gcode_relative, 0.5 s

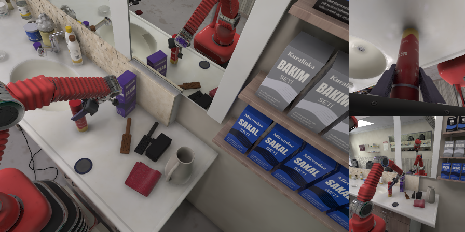R 490 120 979, -41 49 -77, -77 -64 0, 53. Camera 203 -542 1853, 56 28 -78, 62 -77 17

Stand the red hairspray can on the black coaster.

G91 G1 X-5.6 Y-7.2 Z38.5 A0.4 B-0.2 C1.5 S43.5
